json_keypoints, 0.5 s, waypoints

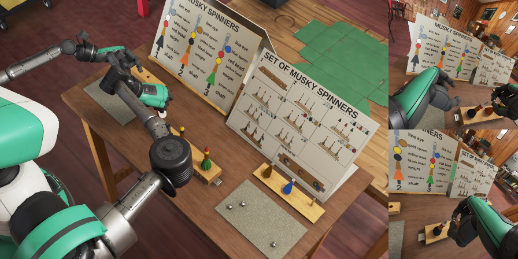R 517 108 159, 17 11 -98, 80 -59 7, 0, tips 17 35 106, 19 53 108, 7 45 63, -10 42 56, -22 42 51. L 542 257 177, 12 -86 -50, -99 -13 0, 14, tips 15 -27 124, 15 -68 126, 6 -43 74, -10 -40 66, -21 -39 60. Base. Camera -10 -590 1181, 42 43 -80, 72 -69 1
{"right": {"points": [496.6, 95.7, 276.4, 508.6, 114.3, 158.0, 524.6, 102.4, 159.5], "thumb": [17.3, 34.5, 106.2], "index": [19.1, 53.4, 107.7], "middle": [6.5, 44.8, 63.0], "ring": [-10.4, 42.2, 56.2], "little": [-21.9, 41.6, 50.9]}, "left": {"points": [527.8, 360.1, 237.1, 524.7, 254.8, 177.0, 558.5, 259.4, 177.0], "thumb": [14.7, -26.5, 124.2], "index": [15.0, -67.8, 125.6], "middle": [6.3, -43.4, 74.4], "ring": [-9.9, -39.9, 65.7], "little": [-21.3, -38.9, 59.7]}, "base": [0.0, 0.0, 0.000]}

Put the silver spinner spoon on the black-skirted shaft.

{"right": {"points": [497.8, 99.1, 275.0, 510.7, 117.5, 156.7, 526.2, 105.0, 158.2], "thumb": [18.1, 37.1, 104.4], "index": [20.4, 48.9, 105.4], "middle": [6.5, 44.9, 63.0], "ring": [-10.6, 42.4, 56.0], "little": [-21.5, 41.6, 50.7]}, "left": {"points": [527.7, 360.0, 238.0, 524.7, 254.7, 177.9, 558.4, 259.3, 177.9], "thumb": [14.8, -26.5, 124.3], "index": [14.6, -66.8, 125.5], "middle": [6.2, -43.4, 74.1], "ring": [-10.0, -40.0, 65.5], "little": [-21.4, -39.3, 59.3]}, "base": [0.0, 0.1, 0.000]}
